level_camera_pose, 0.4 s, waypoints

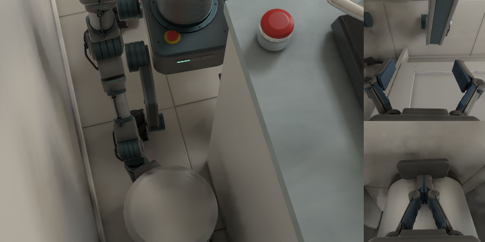R -86 1835 488, 20 93 -32, 86 -1 50, 0. L 193 1588 750, 0 100 0, 98 0 19, 96. Base. Camera 1910, 1 93 37, 100 -1 0
R478959372520593468586499550000 L548897438500600500598500519096 B500500500

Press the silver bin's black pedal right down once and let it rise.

R479963371519593467586500550000
